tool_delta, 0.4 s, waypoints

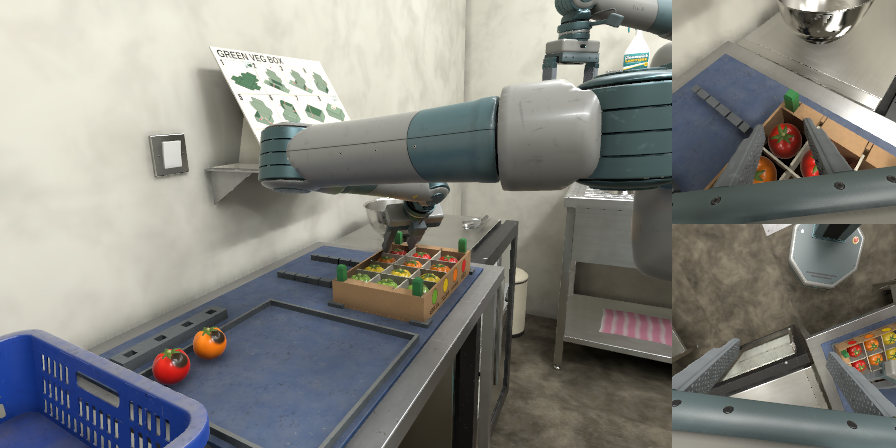R 549 25 1044, 0 100 0, -89 0 -45, 128. L 146 329 1053, -15 71 69, 98 0 21, 57. Base. Camera 405, -1 24 97, 100 5 0

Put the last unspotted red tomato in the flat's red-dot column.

R500500500500500500500 L506499494500500500506 B500500500
